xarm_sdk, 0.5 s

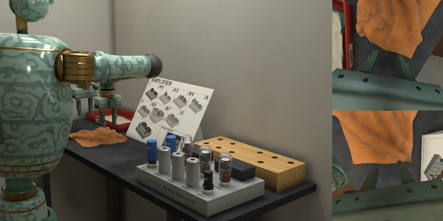R 462 -89 89, 1 0 -100, 91 -42 1, 46. L 538 90 101, 0 -1 -100, -91 42 -1, 46. Base. Camera -1175 -1176 624, 87 43 -24, 44 -90 0
right.set_servo_cartesian([461.6, -89.0, 89.0, 179.6, -0.2, 65.0])
right.set_gripper_position(356)
left.set_servo_cartesian([537.8, 89.9, 100.6, -179.6, -0.7, -114.8])
left.set_gripper_position(358)
base.move(0.0, 0.0, 0.0)

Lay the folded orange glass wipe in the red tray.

right.set_servo_cartesian([464.0, -87.6, 78.9, 179.7, -0.2, 62.7])
left.set_servo_cartesian([538.8, 85.2, 90.0, -179.6, -0.7, -116.1])
